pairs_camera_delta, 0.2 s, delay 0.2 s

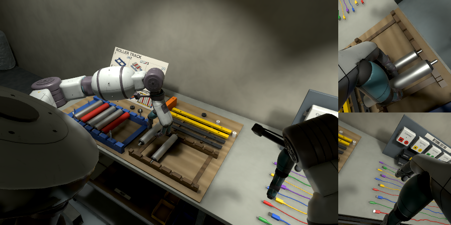R 313 176 595, -6 81 59, 72 -38 59, 119, tips 21 -14 152, 30 130 154, 6 130 155. L -68 82 1021, -38 60 70, -76 -64 14, 27, tips 22 -33 153, 30 -81 154, 5 -81 155. Base. Camera 795, 6 -81 -59

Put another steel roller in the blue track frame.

R: position x=+0 y=+0 z=+0 rotation rx=+0.0 ry=+0.0 rz=+0.0 thumb thumb_x=+0 thumb_y=+0 thumb_z=+0 | L: position x=-86 y=-54 z=+22 rotation rx=+0.0 ry=-0.3 rz=+0.3 grip=-15 thumb thumb_x=+2 thumb_y=-23 thumb_z=-7 index index_x=+0 index_y=+15 index_z=-5 middle middle_x=+0 middle_y=+10 middle_z=-4 | base forward=+0 left=+0 turn_left=+0.0
